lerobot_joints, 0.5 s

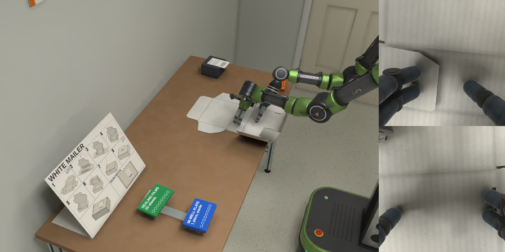R joints -12 12 82 36 -75 92, 591 -58 801, 27 -3 -96, 1 -100 4, 89, tips 0 -54 145, 12 53 147, -12 52 146. L joints -13 30 57 36 -71 91, 675 32 808, 21 4 -98, -1 -100 -4, 46, tips 0 33 145, 12 -31 146, -12 -31 146. Torso joints 646. Base. Camera 285 1591 2063, 30 -71 -63, -92 -39 0
{"right_j1.pos": -12.4, "right_j2.pos": 12.3, "right_j3.pos": 82.2, "right_j4.pos": 35.6, "right_j5.pos": -74.6, "right_j6.pos": 92.1, "right_grip.pos": 71, "right_thumb_x.pos": 0.0, "right_thumb_y.pos": -53.8, "right_thumb_z.pos": 144.8, "right_index_x.pos": 11.5, "right_index_y.pos": 53.4, "right_index_z.pos": 146.9, "right_middle_x.pos": -11.5, "right_middle_y.pos": 52.0, "right_middle_z.pos": 146.3, "left_j1.pos": -13.0, "left_j2.pos": 30.4, "left_j3.pos": 56.9, "left_j4.pos": 36.4, "left_j5.pos": -70.9, "left_j6.pos": 90.7, "left_grip.pos": 37, "left_thumb_x.pos": 0.0, "left_thumb_y.pos": 32.5, "left_thumb_z.pos": 145.5, "left_index_x.pos": 11.5, "left_index_y.pos": -30.8, "left_index_z.pos": 146.1, "left_middle_x.pos": -11.5, "left_middle_y.pos": -31.1, "left_middle_z.pos": 146.1, "t1.pos": 645.9, "forward.pos": 0.0, "left.pos": 0.0, "turn_left.pos": 0.0}

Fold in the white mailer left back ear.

{"right_j1.pos": -11.5, "right_j2.pos": 9.2, "right_j3.pos": 92.9, "right_j4.pos": 34.6, "right_j5.pos": -78.9, "right_j6.pos": 96.8, "right_grip.pos": 25, "right_thumb_x.pos": 0.0, "right_thumb_y.pos": -18.2, "right_thumb_z.pos": 141.1, "right_index_x.pos": 11.5, "right_index_y.pos": 22.2, "right_index_z.pos": 144.0, "right_middle_x.pos": -11.5, "right_middle_y.pos": 24.0, "right_middle_z.pos": 144.5, "left_j1.pos": -12.0, "left_j2.pos": 24.1, "left_j3.pos": 72.5, "left_j4.pos": 36.3, "left_j5.pos": -76.9, "left_j6.pos": 94.0, "left_grip.pos": 74, "left_thumb_x.pos": 0.0, "left_thumb_y.pos": 58.1, "left_thumb_z.pos": 145.5, "left_index_x.pos": 11.5, "left_index_y.pos": -56.3, "left_index_z.pos": 146.2, "left_middle_x.pos": -11.5, "left_middle_y.pos": -62.9, "left_middle_z.pos": 145.2, "t1.pos": 645.5, "forward.pos": 0.1, "left.pos": 0.0, "turn_left.pos": 0.0}
